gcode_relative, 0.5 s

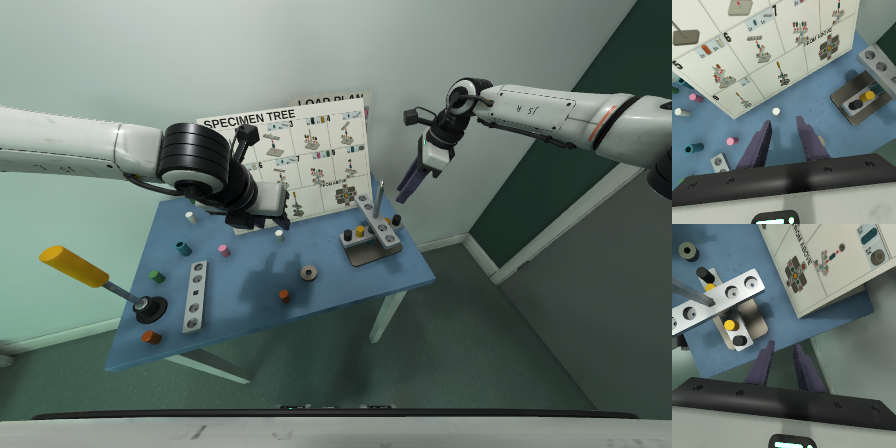R 610 -183 891, 6 25 -97, 97 -25 0, 36. L 468 138 931, 42 -5 -90, -11 -99 1, 46. Base. Head 0 50. Camera 147 0 1308, 65 0 -76, 0 -100 0

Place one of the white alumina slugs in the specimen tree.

T2 G91 G1 X45.7 Y124.1 Z-20.5 A0.5 B0.2 C-11.9 S45.7
